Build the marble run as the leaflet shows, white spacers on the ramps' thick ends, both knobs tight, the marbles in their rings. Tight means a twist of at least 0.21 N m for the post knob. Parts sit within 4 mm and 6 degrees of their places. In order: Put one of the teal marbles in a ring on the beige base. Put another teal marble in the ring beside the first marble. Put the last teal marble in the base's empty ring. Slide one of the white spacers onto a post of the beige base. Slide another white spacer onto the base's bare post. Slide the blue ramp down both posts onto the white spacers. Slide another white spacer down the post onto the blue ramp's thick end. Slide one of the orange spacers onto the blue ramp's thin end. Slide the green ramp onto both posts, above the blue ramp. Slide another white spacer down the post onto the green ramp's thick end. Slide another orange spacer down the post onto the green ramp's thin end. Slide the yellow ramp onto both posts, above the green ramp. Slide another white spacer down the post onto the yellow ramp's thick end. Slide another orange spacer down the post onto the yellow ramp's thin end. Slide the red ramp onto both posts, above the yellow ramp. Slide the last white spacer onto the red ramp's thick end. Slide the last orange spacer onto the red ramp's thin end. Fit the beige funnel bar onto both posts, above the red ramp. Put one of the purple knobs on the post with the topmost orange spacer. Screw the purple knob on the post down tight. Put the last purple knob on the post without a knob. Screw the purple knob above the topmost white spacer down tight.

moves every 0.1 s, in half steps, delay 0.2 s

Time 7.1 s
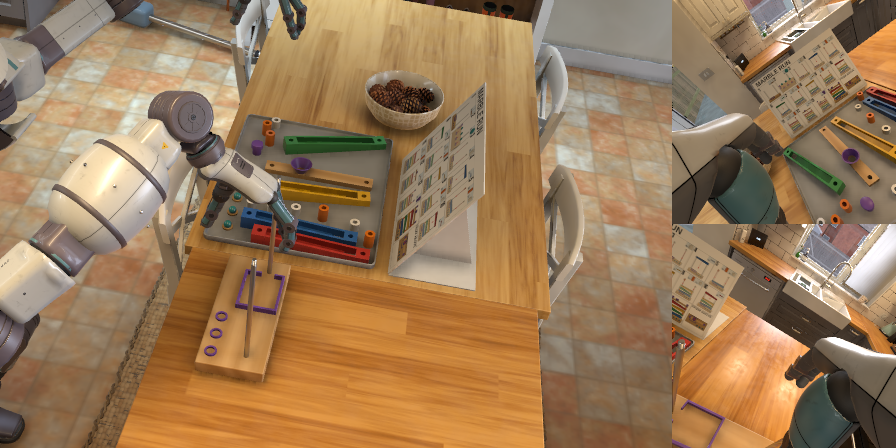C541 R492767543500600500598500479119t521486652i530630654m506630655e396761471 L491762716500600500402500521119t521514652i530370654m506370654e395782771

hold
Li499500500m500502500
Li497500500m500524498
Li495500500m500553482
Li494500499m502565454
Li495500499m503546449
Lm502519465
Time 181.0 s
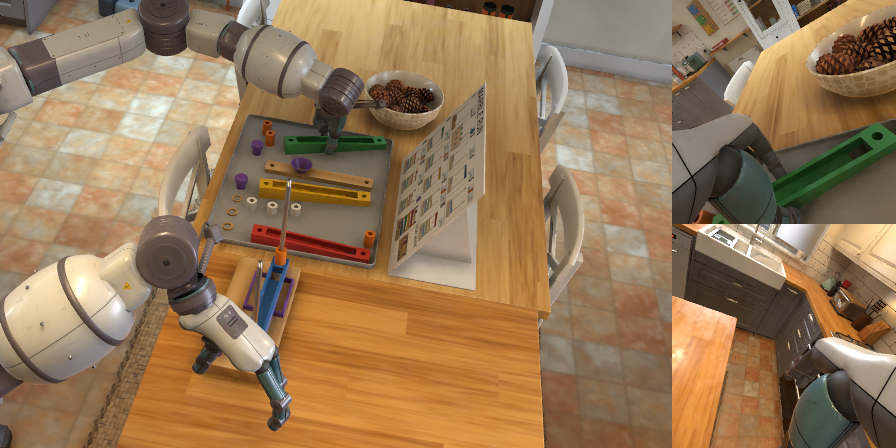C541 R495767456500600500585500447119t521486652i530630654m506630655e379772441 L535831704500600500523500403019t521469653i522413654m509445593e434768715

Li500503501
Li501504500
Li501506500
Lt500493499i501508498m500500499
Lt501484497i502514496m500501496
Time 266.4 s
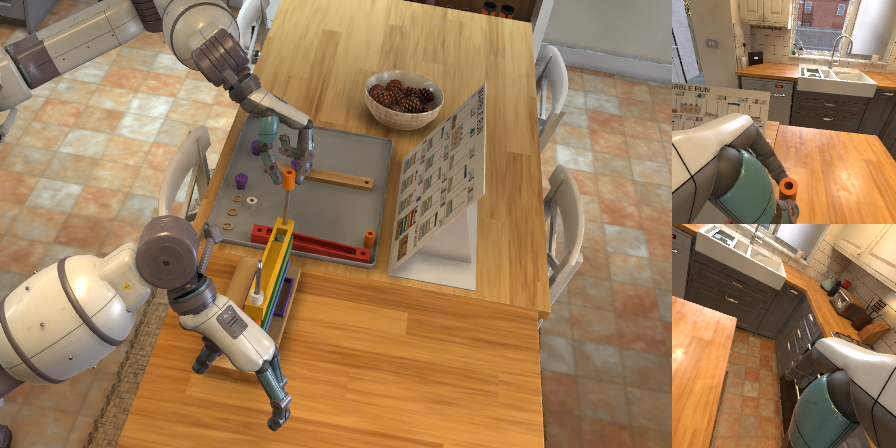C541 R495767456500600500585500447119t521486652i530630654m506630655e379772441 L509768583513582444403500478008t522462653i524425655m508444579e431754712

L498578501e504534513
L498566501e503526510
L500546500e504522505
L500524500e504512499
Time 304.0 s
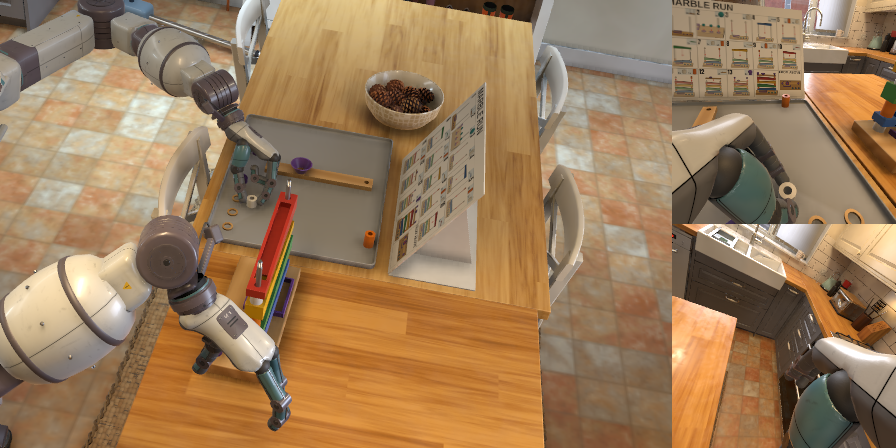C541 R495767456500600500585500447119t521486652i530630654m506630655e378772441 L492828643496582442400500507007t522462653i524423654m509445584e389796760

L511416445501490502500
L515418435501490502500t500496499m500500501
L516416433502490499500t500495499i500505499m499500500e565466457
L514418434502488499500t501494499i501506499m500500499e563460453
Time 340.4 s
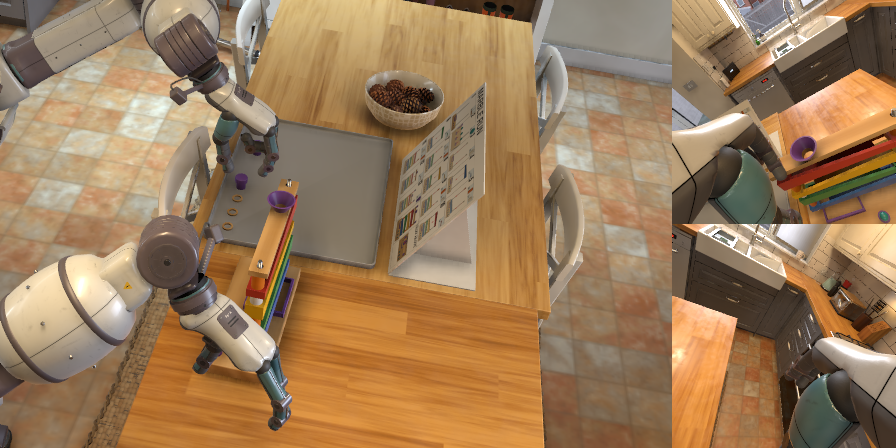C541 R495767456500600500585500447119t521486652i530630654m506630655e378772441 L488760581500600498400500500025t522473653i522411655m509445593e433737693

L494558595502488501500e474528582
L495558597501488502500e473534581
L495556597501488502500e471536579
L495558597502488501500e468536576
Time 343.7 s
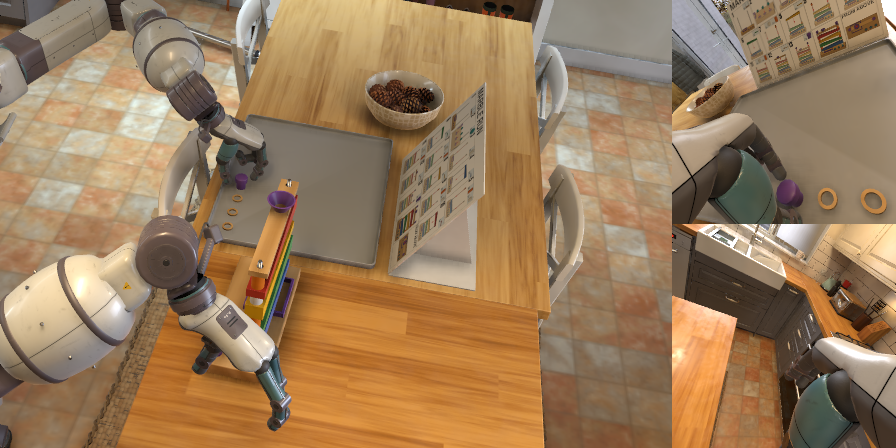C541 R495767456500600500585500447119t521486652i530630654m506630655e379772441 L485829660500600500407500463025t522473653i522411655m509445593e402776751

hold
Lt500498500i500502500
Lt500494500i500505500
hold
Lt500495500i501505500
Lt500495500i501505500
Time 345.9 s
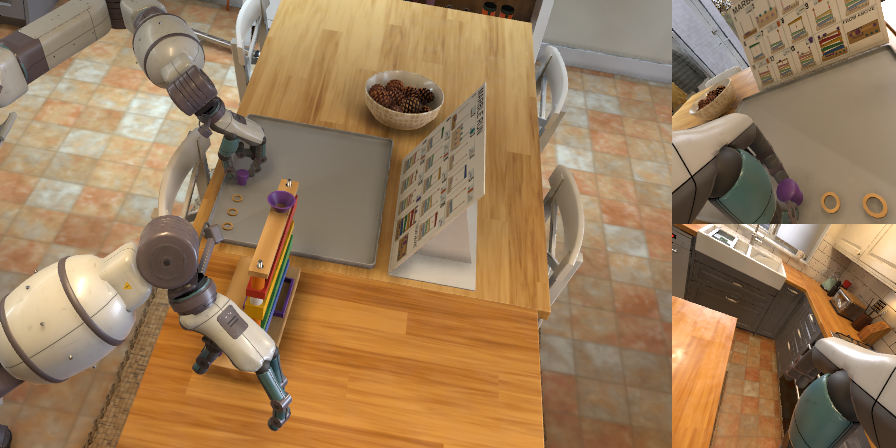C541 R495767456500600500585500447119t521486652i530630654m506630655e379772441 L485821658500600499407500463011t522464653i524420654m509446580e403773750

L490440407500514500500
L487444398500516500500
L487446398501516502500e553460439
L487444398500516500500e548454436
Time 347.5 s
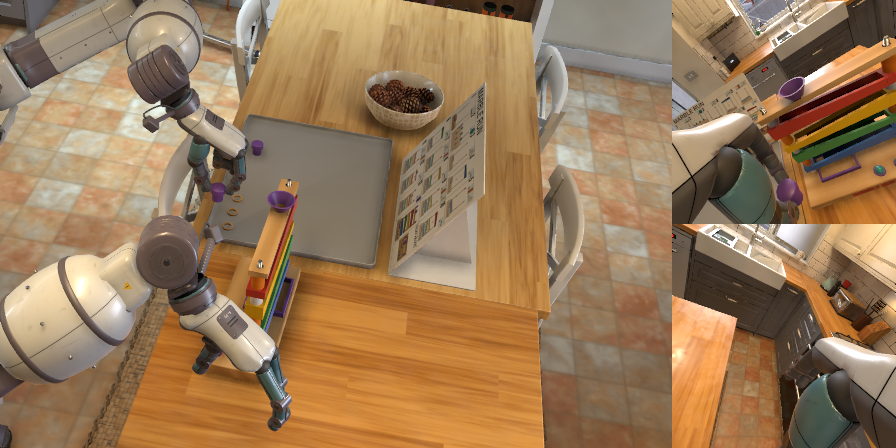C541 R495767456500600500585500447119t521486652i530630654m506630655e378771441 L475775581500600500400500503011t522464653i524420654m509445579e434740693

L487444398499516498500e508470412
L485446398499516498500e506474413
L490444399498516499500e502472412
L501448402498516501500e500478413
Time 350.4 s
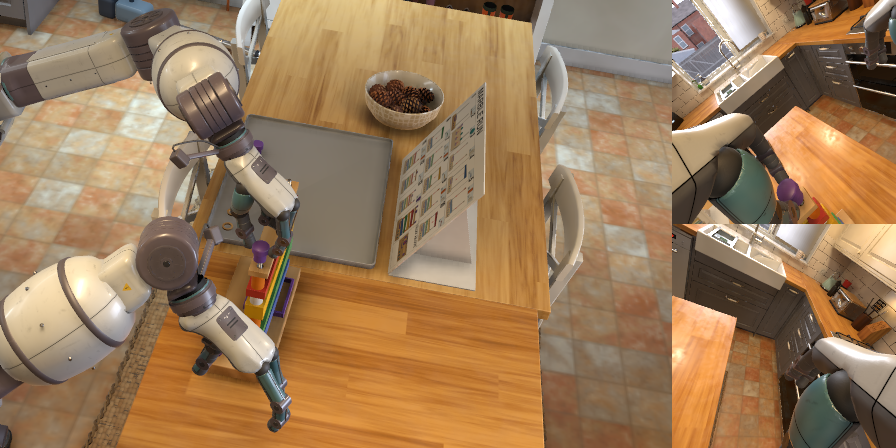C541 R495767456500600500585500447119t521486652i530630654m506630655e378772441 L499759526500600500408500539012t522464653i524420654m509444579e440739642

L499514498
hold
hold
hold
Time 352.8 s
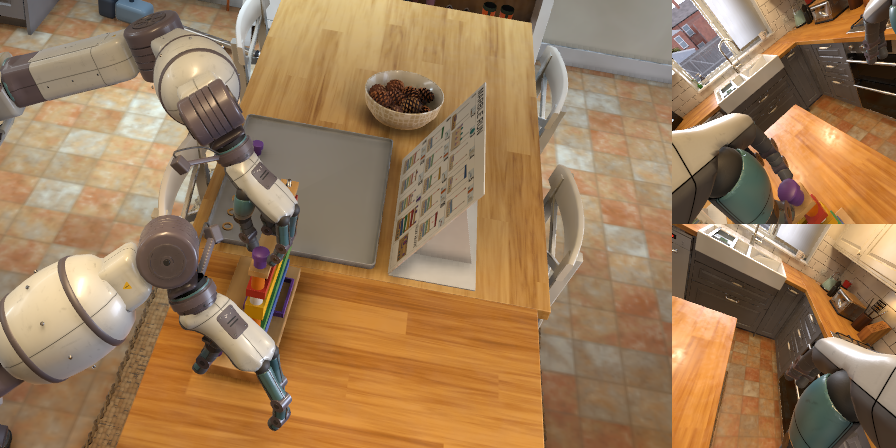C541 R495767456500600500585500447119t521486652i530630654m506630655e378772441 L499761526500600500408500539008t513460653i533420655m509444587e441740642

Lt496497500i503506499
Lt496501500i503503499
Lt495503500i503500499
L498502501t498505500i501498499
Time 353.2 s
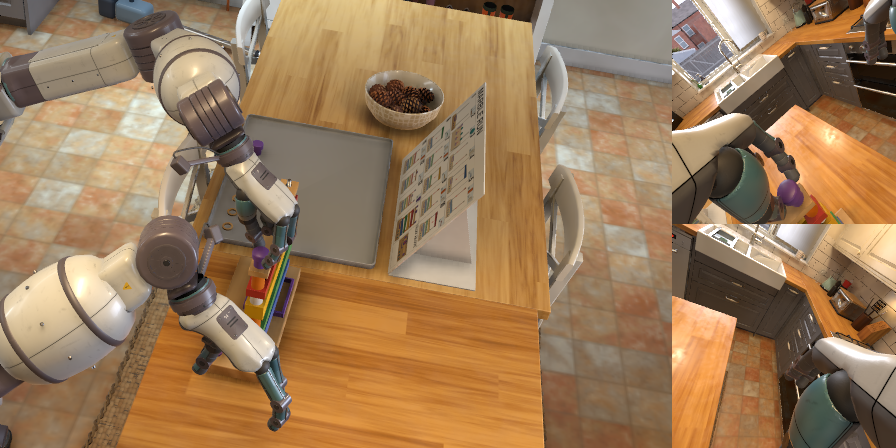C541 R495767456500600500585500447119t521486652i530630654m506630655e378772441 L499761526500600500408500539000t505455653i541425655m509444587e441740642

Lt505508500i495494499
Lt513510500i487492500
Lt517509500i484493500
Lt513504500i487498500
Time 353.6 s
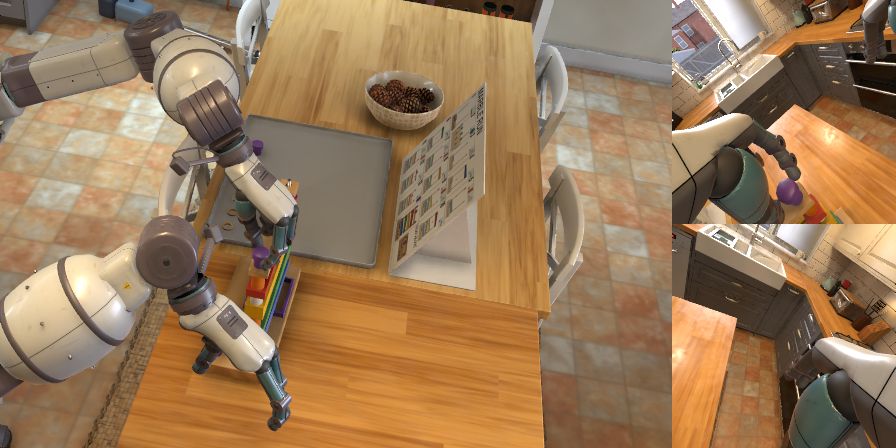C541 R495767456500600500585500447119t521486652i530630654m506630655e378772441 L499761526500600500408500539011t509463653i536419654m509444587e441740642

Lt507498500i493503500
Lt503493499i498507499
Lt501491499i500509499
Lt499493499i501508499
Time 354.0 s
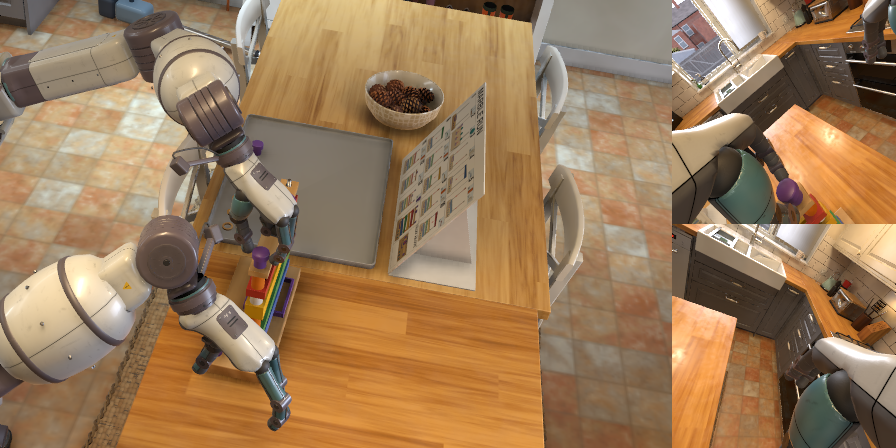C541 R495767456500600500585500447119t521486652i530630654m506630655e378772441 L499761526500600500408500539014t522466653i523418654m509444587e441740642

Lt498493499i503507499
Lt497493499i505507499
Lt495492499i506508498
Lt494491499i506509498
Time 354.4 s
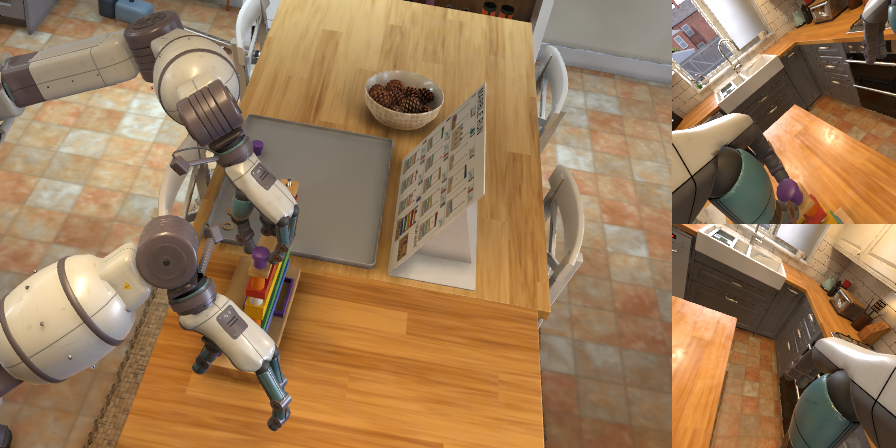C541 R495767456500600500585500447119t521486652i530630654m506630655e378772441 L499761526500600500408500539012t520463653i526419655m509444587e441740642

Lt494490499i506511498
Lt495490499i506512498
Lt497490499i504512498
Lt498491499i501511498
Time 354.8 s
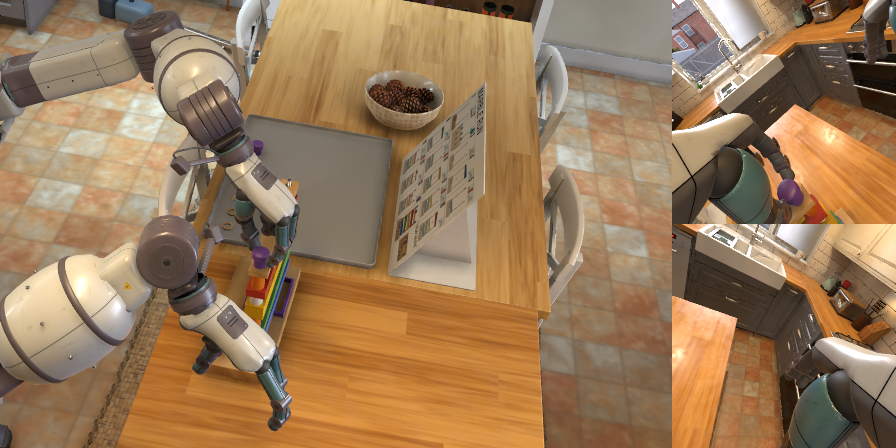C541 R495767456500600500585500447119t521486652i530630654m506630655e378772441 L499761526500600500408500539005t510458653i536422655m509444587e441740642

Lt496499500i502504499
Lt495503500i503501499
Li503499499
Lt502507500i498496499
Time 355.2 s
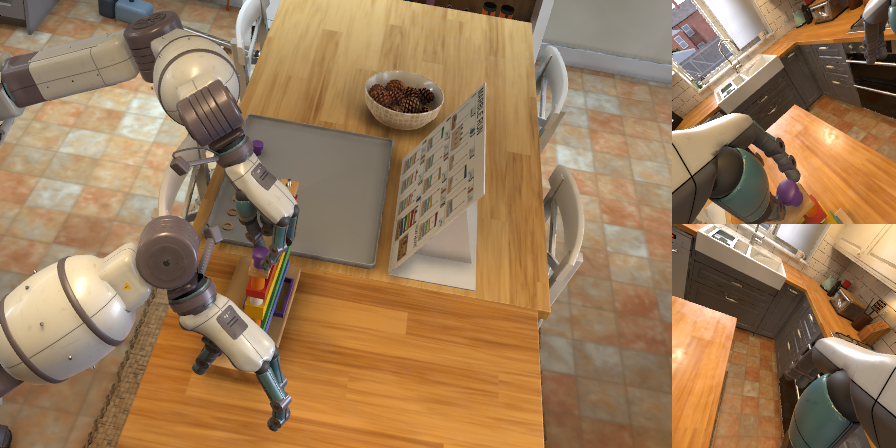C541 R495767456500600500585500447119t521486652i530630654m506630655e378772441 L499761525500600500408500539001t504456653i542425655m509444587e441740642

Lt510509500i490492500
Lt516510500i484492500
Lt515507500i485495500
Lt509501500i491501500
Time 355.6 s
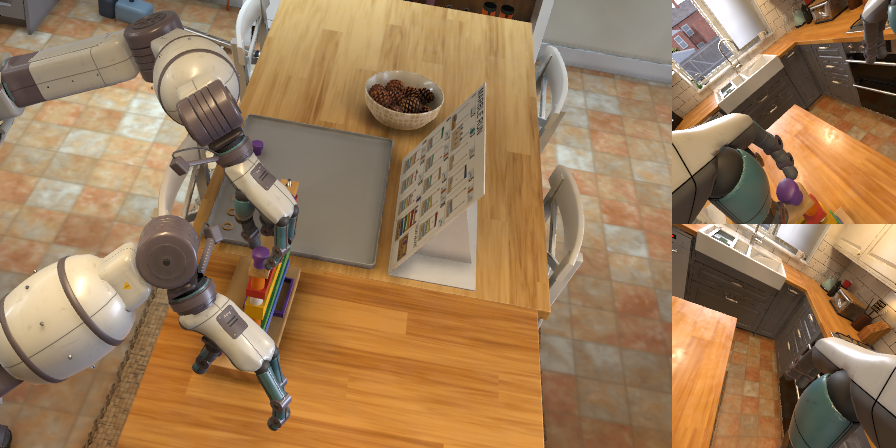C541 R495767456500600500585500447119t521486652i530630654m506630655e378772441 L499761526500600500408500539014t513465653i533417654m509444587e441740642

Lt505495499i497506499
Lt502491499i500509499
Lt500492499i501508499
Lt499493499i502507499
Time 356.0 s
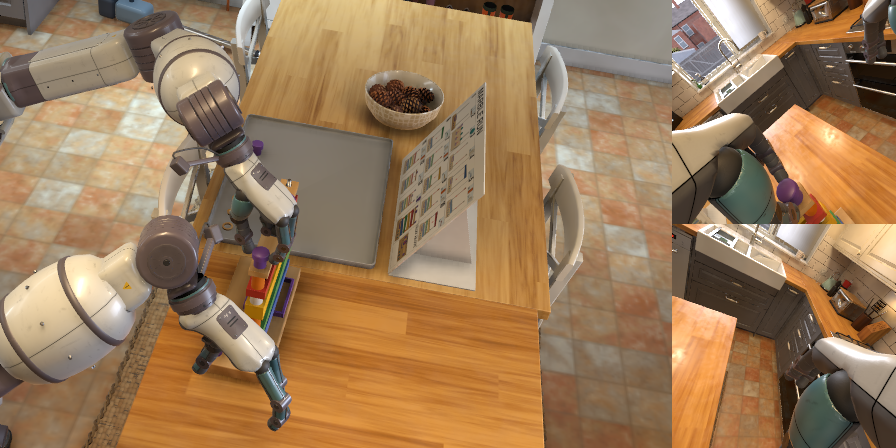C541 R495767456500600500585500447119t521486652i530630654m506630655e378772441 L499761526500600500408500539012t522464653i524419654m509444587e441740642

Lt497493499i503507499
Lt495493498i505508498
Lt494492499i506509498
Lt493491499i506510498
Lt494490499i506511498
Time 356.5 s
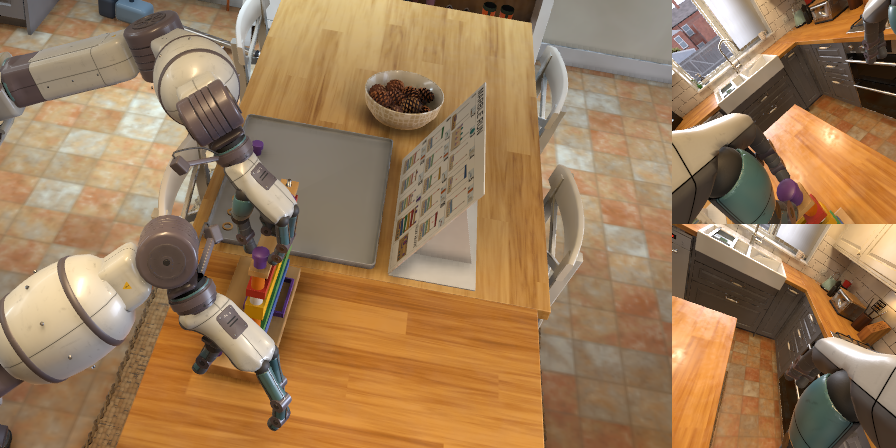C541 R495767456500600500585500447119t521486652i530630654m506630655e378772441 L499761526500600500408500539011t518463653i528419655m509444587e441740642

Lt495489499i504512498
Lt497490499i502512498
Lt496497500i502505499
Lt496501500i504502499
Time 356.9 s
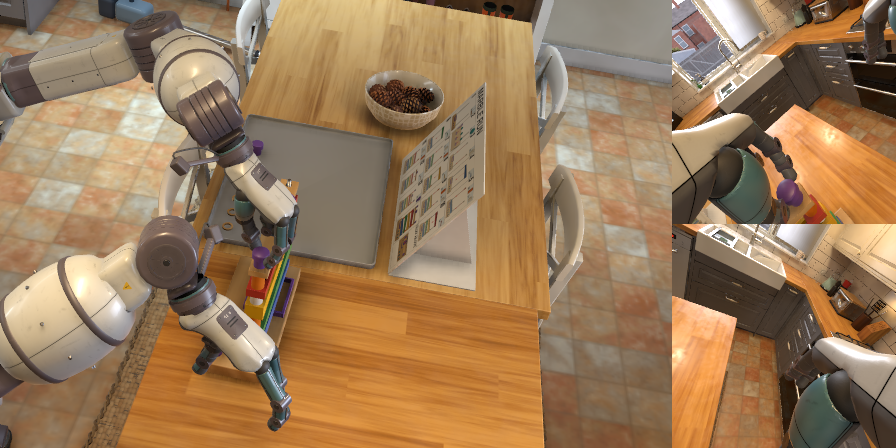C541 R495767456500600500585500447119t521486652i530630654m506630655e378772441 L499761526500600500408500539002t507456653i539424655m509444587e441740642

Lt496503500i504500499
Lt499505500i500498499
Lt506508500i493494500
Lt514510500i486492500
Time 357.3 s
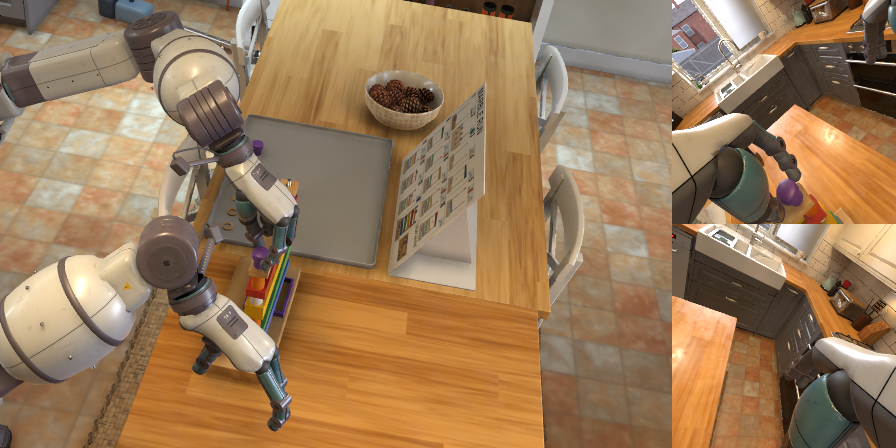C541 R495767456500600500585500447119t521486652i530630654m506630655e378772441 L499761526500600500408500539004t503458653i543424654m509444587e441740642

Lt517508500i484493500
Lt512503500i489498500
Lt506497499i495504499
Lt502492499i499508499
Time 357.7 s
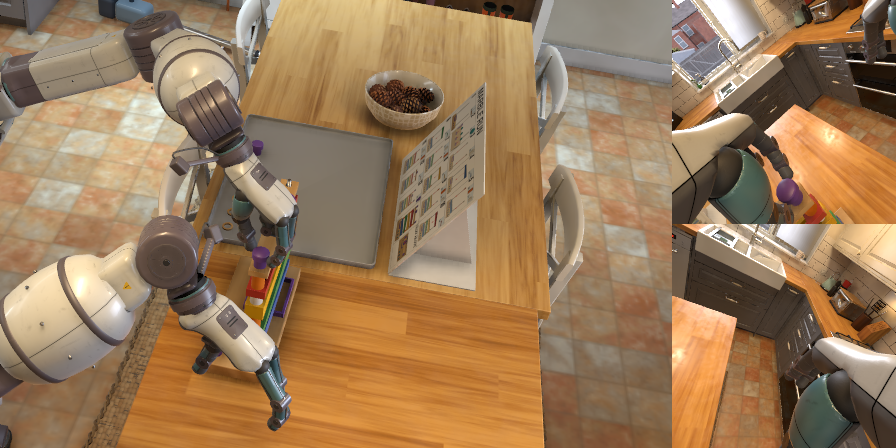C541 R495767456500600500585500447119t521486652i530630654m506630655e378772441 L499761526500600500408500539017t521467653i525415654m509444587e441740642

Lt501491499i500509499
Lt499493499i501508499
Lt498493499i503507499
Lt496493499i504508499
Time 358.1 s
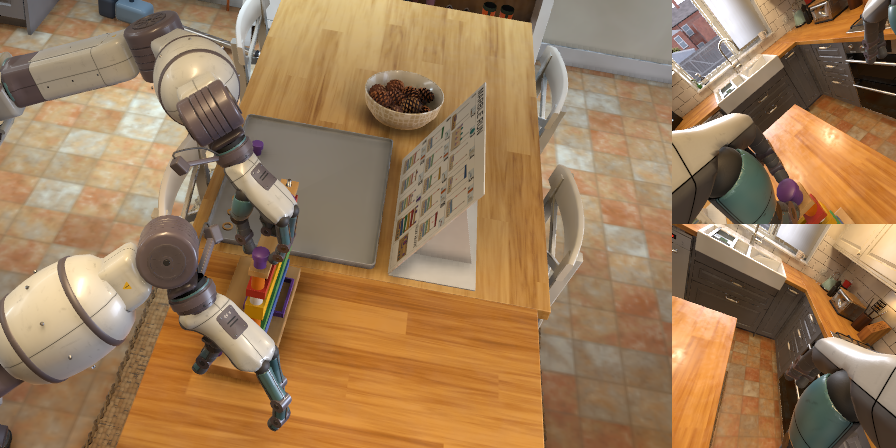C541 R495767456500600500585500447119t521486652i530630654m506630655e378772441 L499761526500600500408500539012t522464653i524419654m509444587e441740642

Lt494492499i506508498
Lt493491499i506510498
Lt493490499i506511498
Lt495490499i505512498
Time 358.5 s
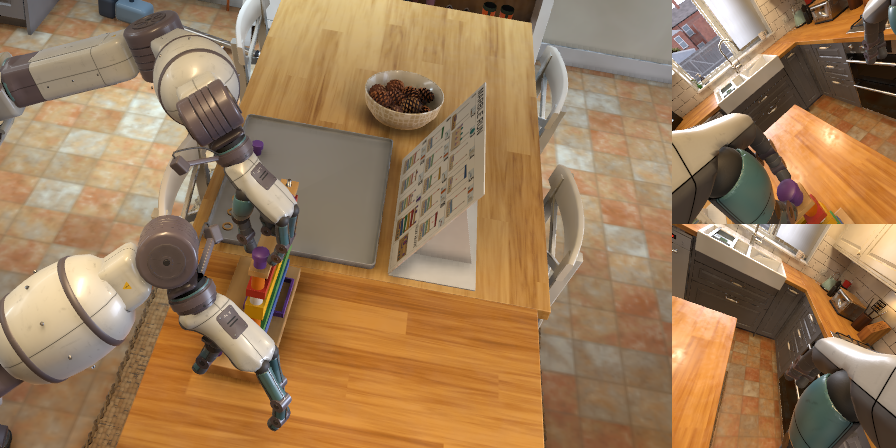C541 R495767456500600500585500447119t521486652i530630654m506630655e378772441 L499761526500600500408500539010t516462653i530419655m509444587e441740642

Lt497490499i503512498
Lt499491499i501511498
Lt496499500i503503499
Lt495502500i504500499
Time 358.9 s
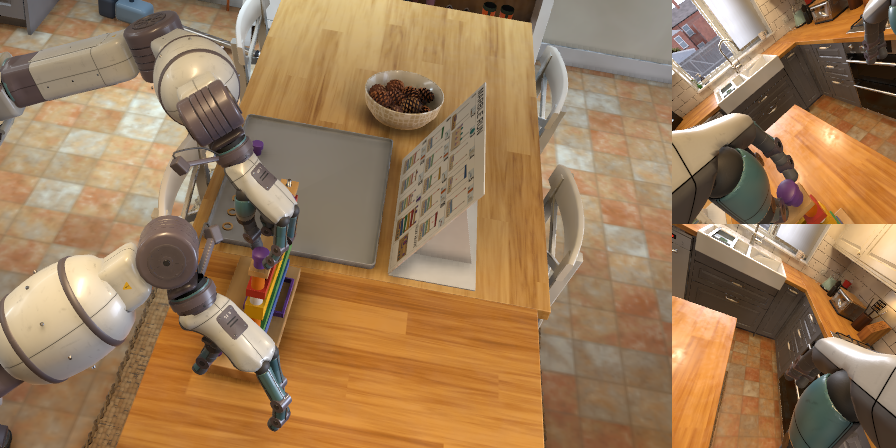C541 R495767456500600500585500447119t521486652i530630654m506630655e378772441 L499761526500600500408500539002t507456653i539424655m509444587e441740642

Lt497504500i502499499
Lt503507500i496495500
Lt511510500i488492500
Lt517509500i484492500
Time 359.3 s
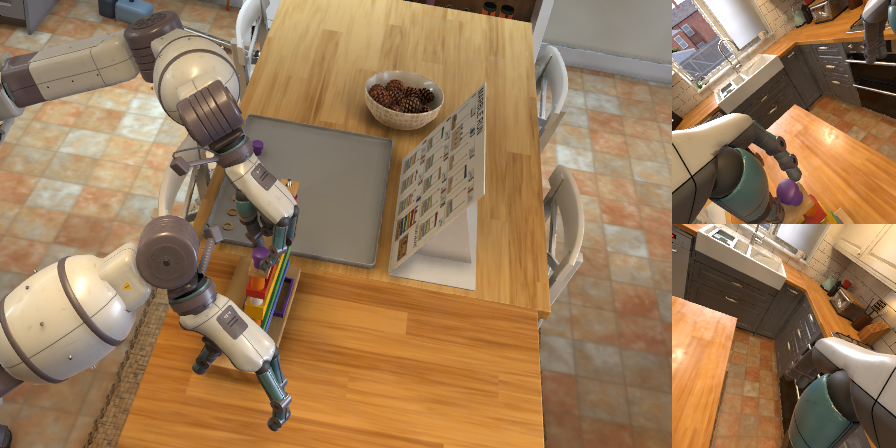C541 R495767456500600500585500447119t521486652i530630654m506630655e378772441 L499762526500600500408500539004t503458653i543424654m509444587e441740642

Lt514505500i486496500
Lt508500499i492502499
Lt503494499i497507499
Lt501492499i500509499
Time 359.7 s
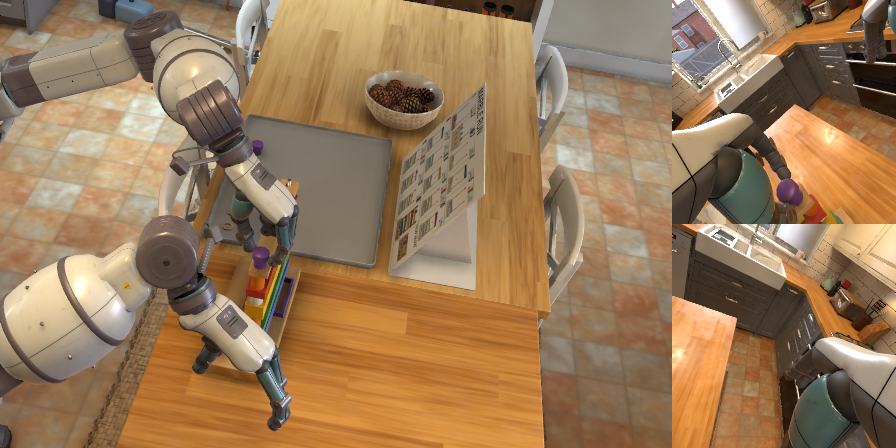C541 R495767456500600500585500447119t521486652i530630654m506630655e378772441 L499761526500600500408500539017t521467653i525415655m509444587e441740642

Lt499493499i501508499
Li502507499
L500502500t497493499i504507499
Lt495492499i506508498
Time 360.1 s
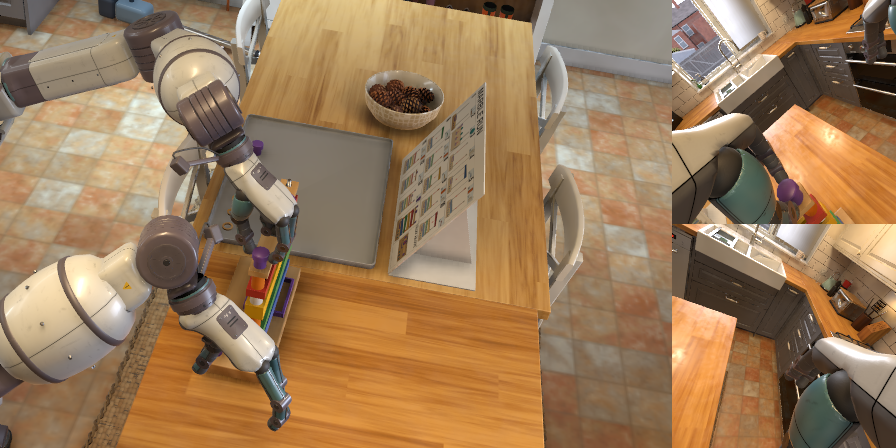C541 R495767456500600500585500447119t521486652i530630654m506630655e378772441 L499761526500600500408500539012t521464653i524419655m509444587e441740642

Lt494491499i507509498
Lt494491499i507510498
Lt494490499i505511498
Lt496490499i504512498
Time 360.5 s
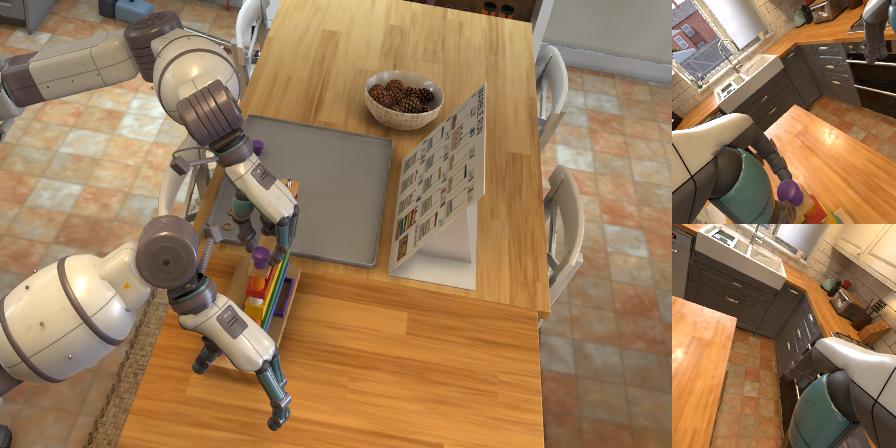C541 R495767456500600500585500447119t521486652i530630654m506630655e378772441 L499761526500600500408500539009t515461653i531420655m509444587e441740642

Lt498490499
Lt496498500i502505499
Lt495502500i503501499
Li503500499
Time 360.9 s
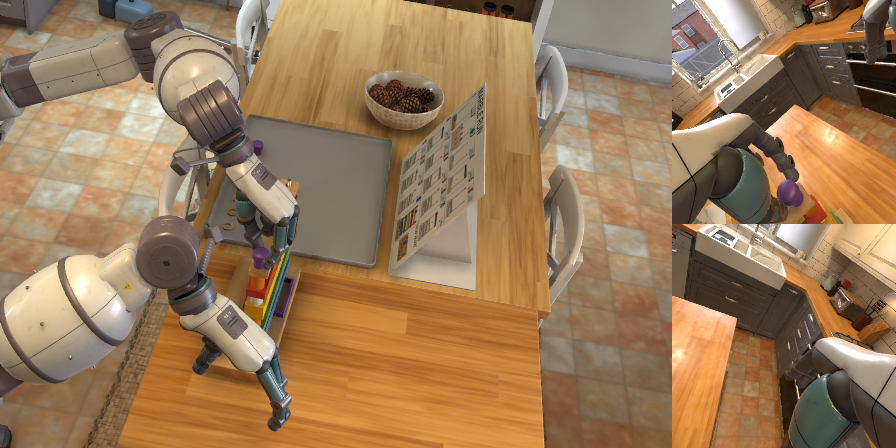C541 R495767456500600500585500447119t521486652i530630654m506630655e378772441 L499761526500600500408500539000t507455653i540425655m509444587e441740642

Lt500506500i499497500
Lt508509500i492493500
Lt515510500i485492500
Lt516507500i484494500
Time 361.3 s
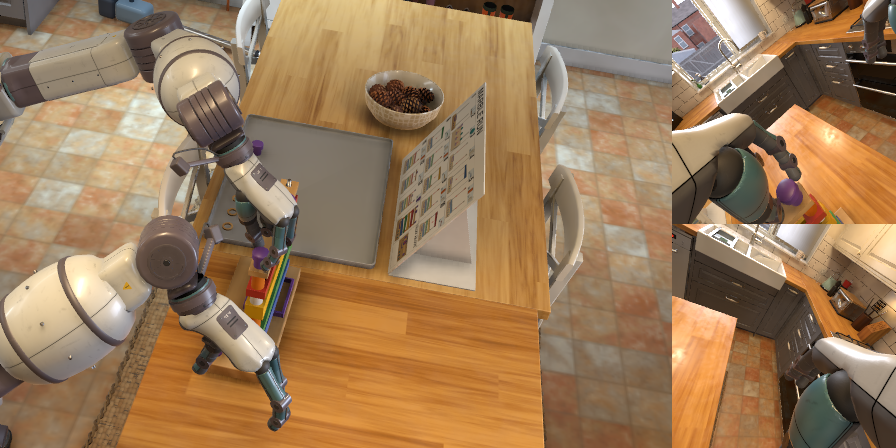C541 R495767456500600500585500447119t521486652i530630654m506630655e378772441 L499762526500600500408500539006t504459653i541422655m509444587e441740642

Lt511502500i490499500
Lt505496499i496505499
Lt502492499i500509499
Lt500492499i501509499
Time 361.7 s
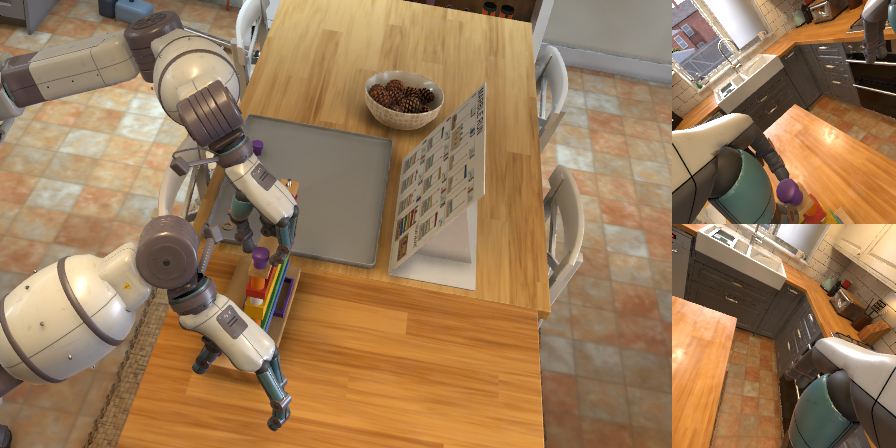C541 R495767456500600500585500447119t521486652i530630654m506630655e378772441 L499762526500600500408500539015t522466653i524417654m509444587e441740642

Lt499493499
Lt498493499i503507499
Lt496493499i505507498
Lt494492499i506508498
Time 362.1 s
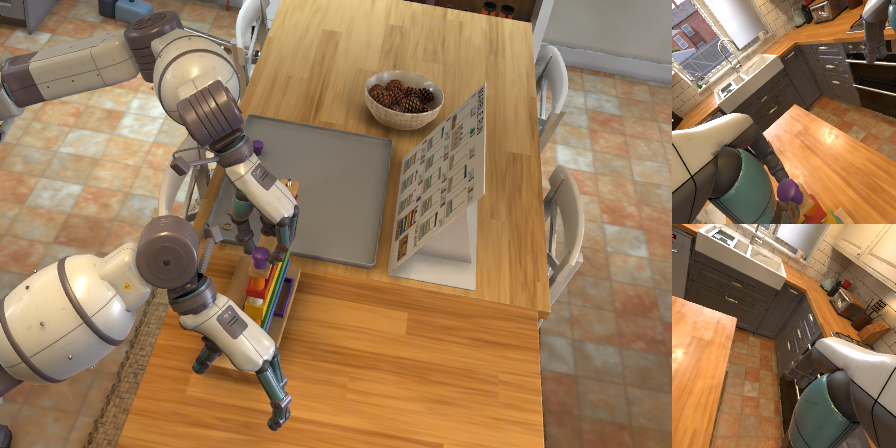C541 R495767456500600500585500447119t521486652i530630654m506630655e378772441 L499762526500600500408500539012t522464653i524419655m509444587e441740642

Lt493491499i506510498
Lt494490499i506511498
Lt495489499i505512498
Lt497490499i503512498
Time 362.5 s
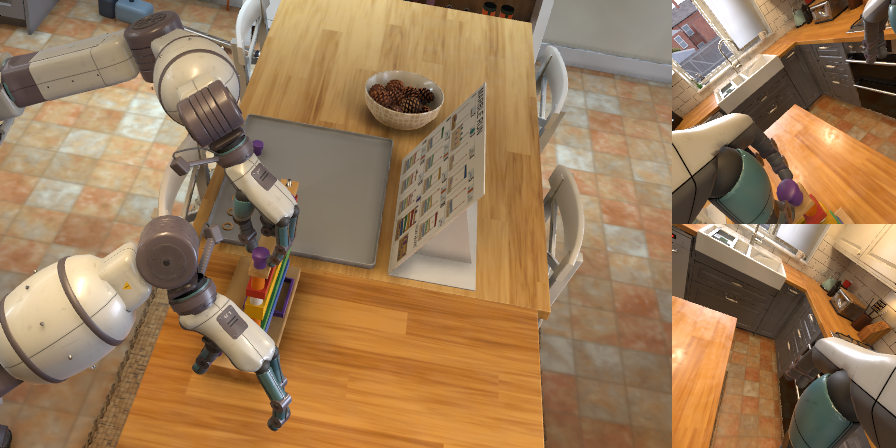C541 R495767456500600500585500447119t521486652i530630654m506630655e378772441 L499762526500600500408500539008t513461653i533420655m509444587e441740642

Lt496497500i503505499
Lt496500500i503503499
Lt495502500i503500499
Lt498504500i501498500
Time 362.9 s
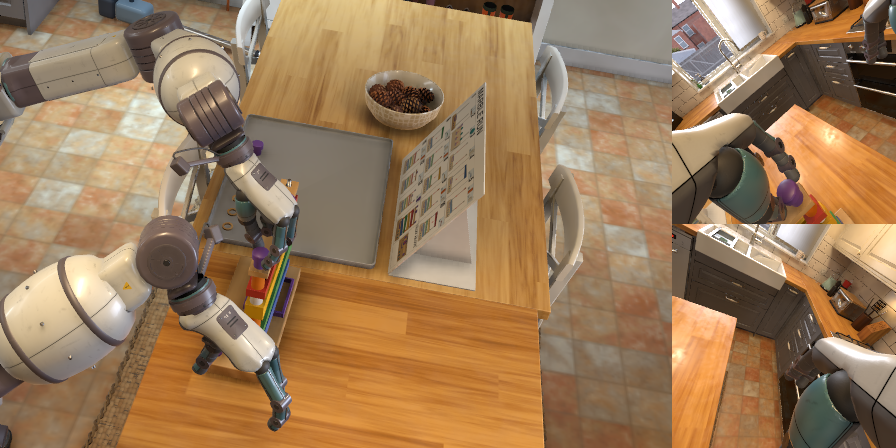C541 R495767456500600500585500447119t521486652i530630654m506630655e378772441 L499762526500600500408500539001t505456653i541425655m509444587e441740642

Lt505508500i495494500
Lt513510500i487492500
Lt517509500i484493500
Lt513504499i487497499
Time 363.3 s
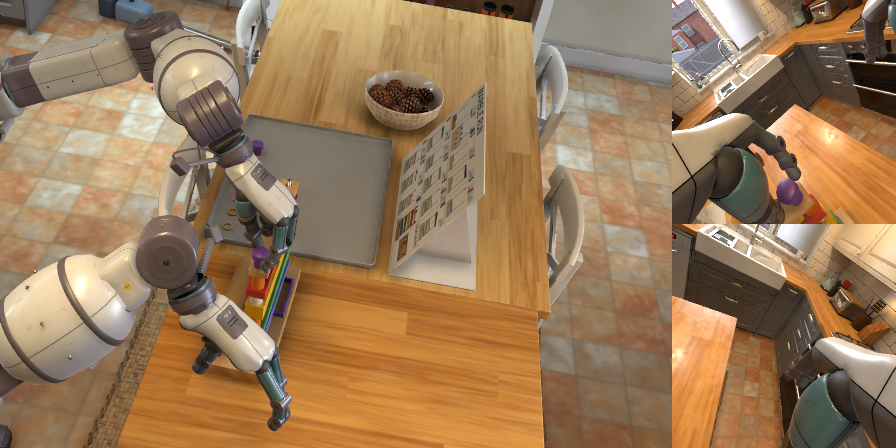C541 R495767456500600500585500447119t521486652i530630654m506630655e378772441 L499762526500600500408500539009t507461654i539421655m509444587e441740642

Lt507498499i493503499
Lt503493499i498507499
Lt501491499i500509499
Lt499493499i501508499
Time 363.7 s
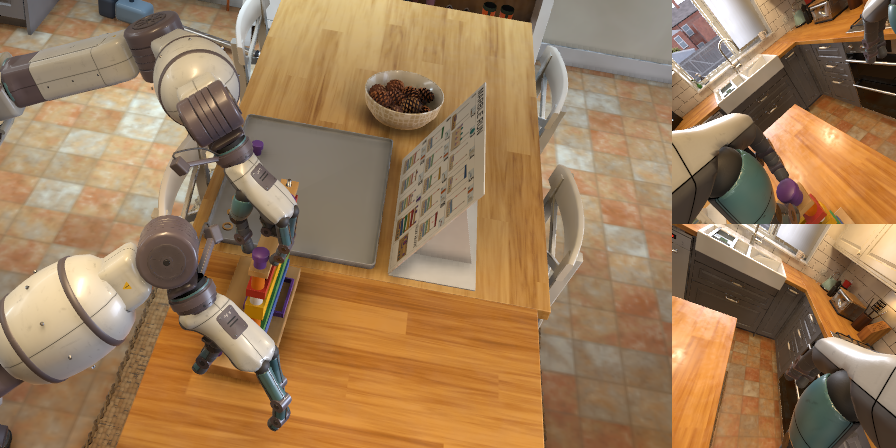C541 R495767456500600500585500447119t521486652i530630654m506630655e378772441 L499762526500600500408500539014t522466653i524418654m509444587e441740642

Lt498493499i503507499
Lt496493499i504507499
Lt495492499i506508498
Lt494491499i507509498
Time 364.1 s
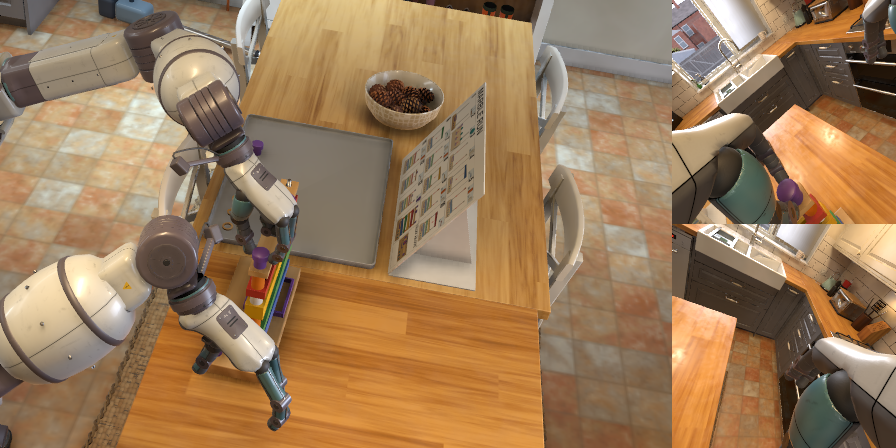C541 R495767456500600500585500447119t521486652i530630654m506630655e378772441 L499762526500600500408500539012t521464653i525419655m509444587e441740642

Lt493490499i506510498
Lt494490499i505511498
Lt496490499i503512498
Lt498491499
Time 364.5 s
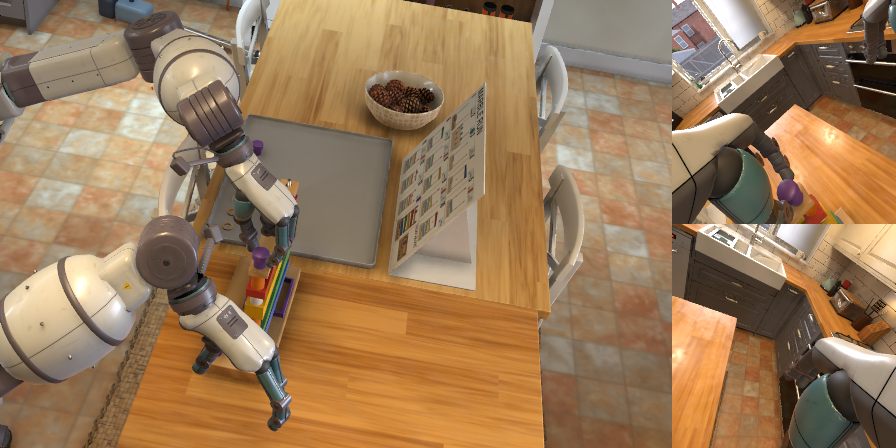C541 R495767456500600500585500447119t521486652i530630654m506630655e378772441 L499762526500600500408500539006t511459653i535421655m509444587e441740642

Lt496499500i502504499
Lt495502500i504501499
Lt496504500i503500499
Lt502507500i498496500
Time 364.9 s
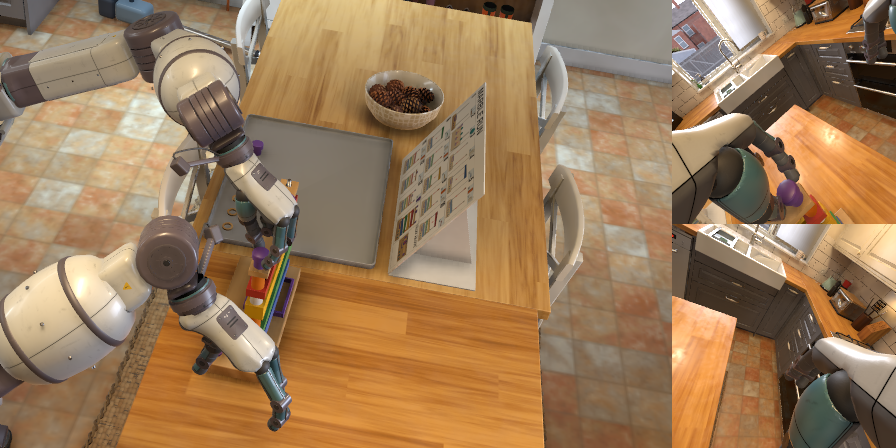C541 R495767456500600500585500447119t521486652i530630654m506630655e378772441 L499762526500600500408500539001t504456653i541425655m509444587e441740642

Lt510509500i490492500
Lt516509500i484492500
Lt515507500i485495500
Lt510501500i492501500
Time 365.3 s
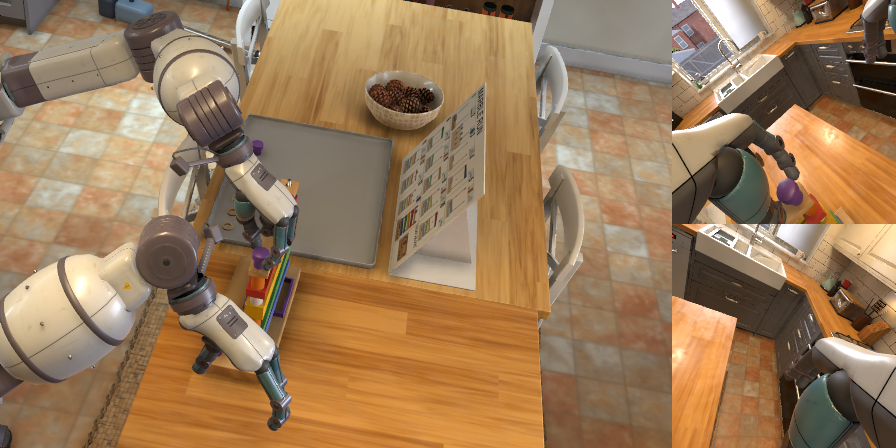C541 R495767456500600500585500447119t521486652i530630654m506630655e378772441 L499762526500600500408500539012t510463653i535418654m509444587e441740642

Lt504495499i497506499
Lt502491499i500509499
Lt500492499i501508499
Lt499493499
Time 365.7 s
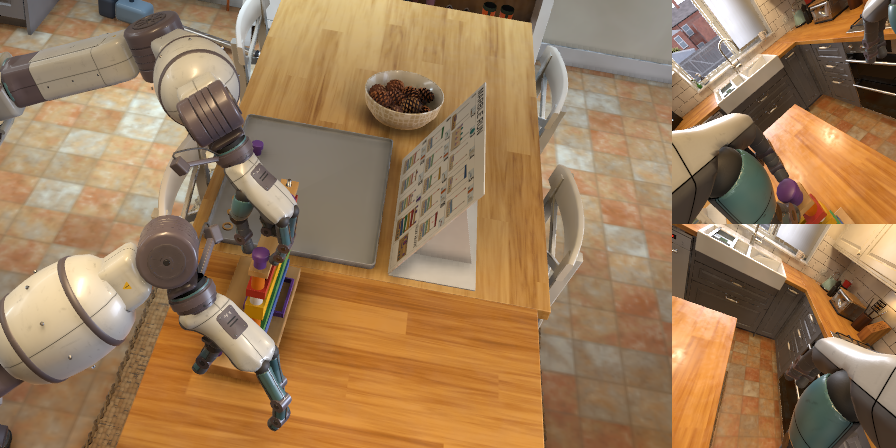C541 R495767456500600500585500447119t521486652i530630654m506630655e378772441 L499762526500600500408500539012t522464653i524419654m509444587e441740642

Lt497493499i503507499
Lt495493499i505508498
Lt494492499i507509498
Lt493491499i506510498
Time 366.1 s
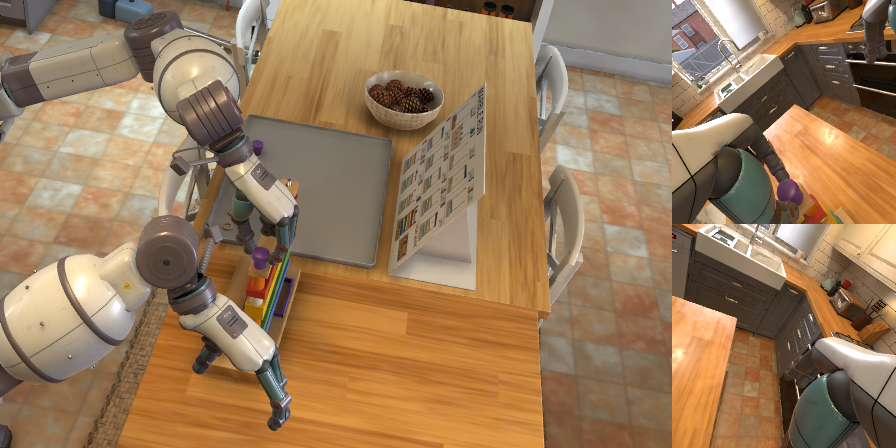C541 R495767456500600500585500447119t521486652i530630654m506630655e378772441 L499762526500600500408500539011t519463653i527419655m509444587e441740642

Lt494490499i506511498
Lt495489499i504511498
Lt497490499i502511498
Lt496497500i502505499
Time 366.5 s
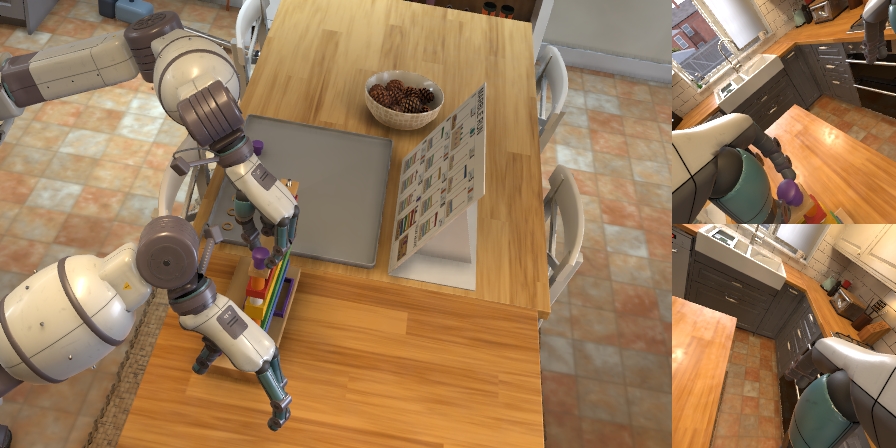C541 R495767456500600500585500447119t521486652i530630654m506630655e378772441 L499762526500600500408500539004t509458653i537423655m509444587e441740642

Lt495501500i503502499
Lt496503500i504500499
Lt499505500i500498500
Lt507508500i494494500
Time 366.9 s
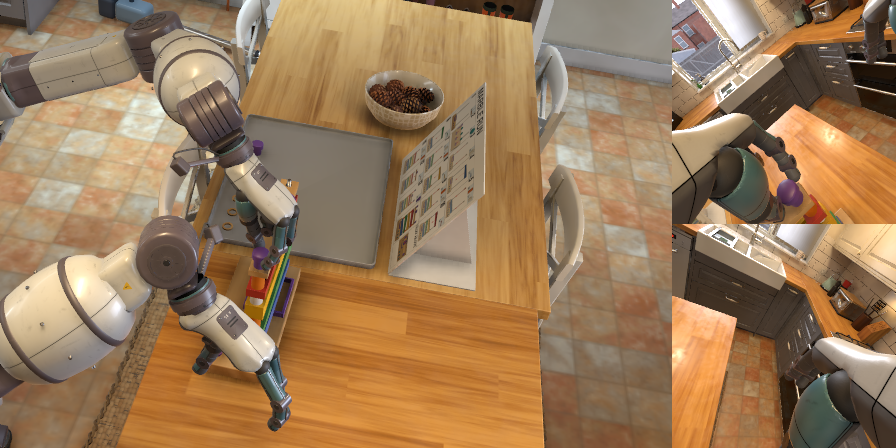C541 R495767456500600500585500447119t521486652i530630654m506630655e378772441 L499762526500600500408500539002t503457653i542425654m509444587e441740642

Lt514510500i486492500
Lt517508500i484493500
Lt512503499i488498499
Lt506497499i495504499
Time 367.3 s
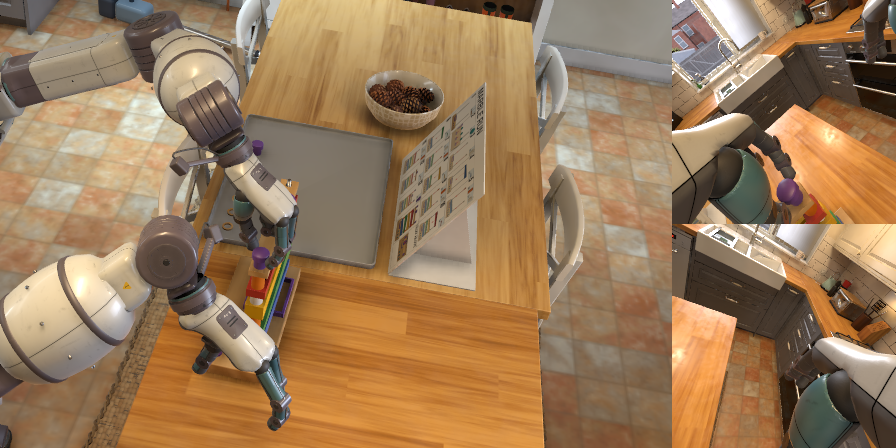C541 R495767456500600500585500447119t521486652i530630654m506630655e378772441 L499762526500600500408500539017t519467653i527416655m509444587e441740642

Lt502493499i499508499
Lt501492499i500509499
Lt499493499i501507499
Lt498493499i503507499
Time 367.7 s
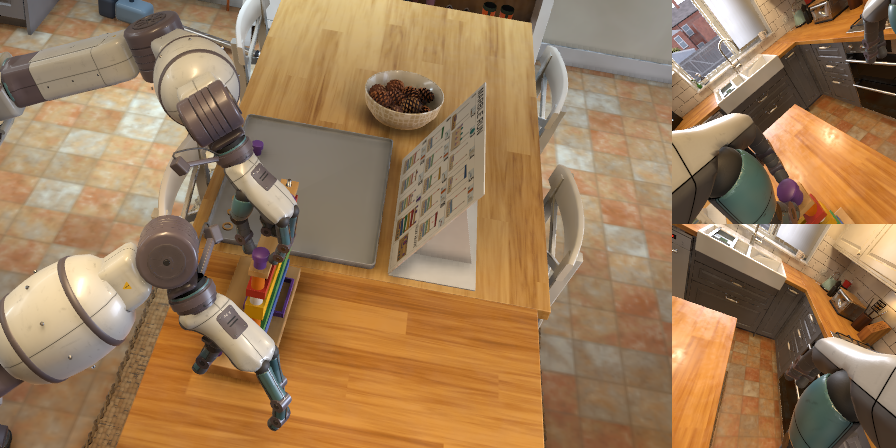C541 R495767456500600500585500447119t521486652i530630654m506630655e378772441 L499762526500600500408500539012t522464653i524419654m509444587e441740642

Lt496493499i505507499
L500502500t494492499i506508498
Lt493491499i506509498
Lt494490499i506511498
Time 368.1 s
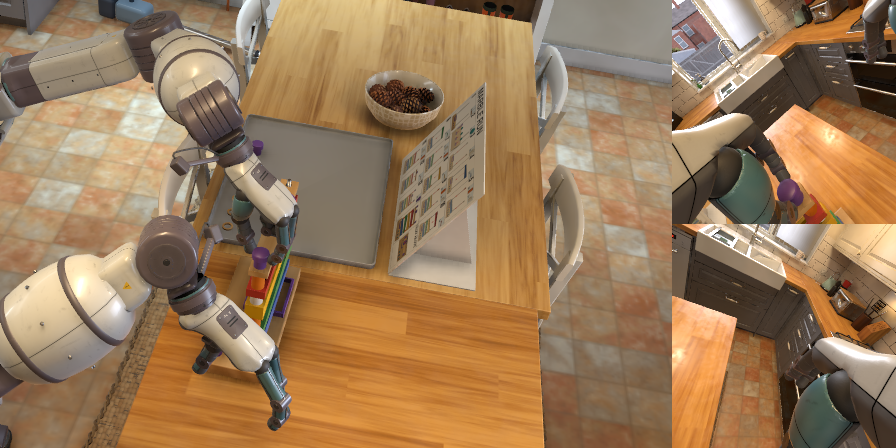C541 R495767456500600500585500447119t521486652i530630654m506630655e378772441 L499762526500600500408500539010t516462653i530420655m509444587e441740642

Lt495490499i505511498
Lt497490499i503512498
Lt499491499i501511498
Lt496499500i503503499
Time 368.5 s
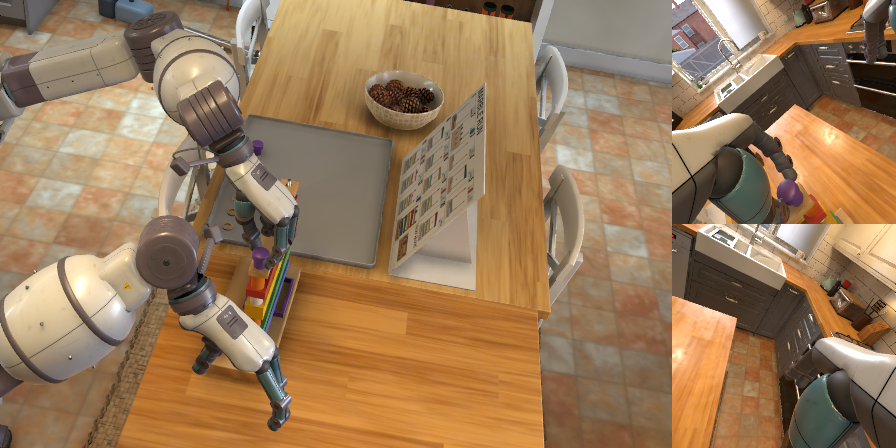C541 R495767456500600500585500447119t521486652i530630654m506630655e378772441 L499762526500600500408500539003t508457653i538424655m509444587e441740642

Lt495502500i504500499
Lt497504500i502498499
Lt503507500i496495500
Lt511510500i488492500
